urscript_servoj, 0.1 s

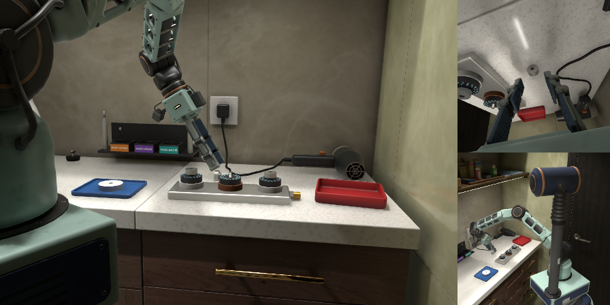R joints -13 60 37 68 -64 79 -55, 625 202 915, 22 -47 -86, 90 44 0, 46. Torso joints 359. Base. Camera -93 -360 1107, 80 57 -19, 59 -81 2
servoj([-0.2214, 1.0541, 0.6482, 1.1786, -1.1245, 1.3840, -0.9611])
rq_move(169)
set_torso([0.359])
set_base([0.000, 0.000, 0.0000])

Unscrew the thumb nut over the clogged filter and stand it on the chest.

servoj([-0.2259, 1.0686, 0.6405, 1.1865, -1.1361, 1.3610, -0.9581])
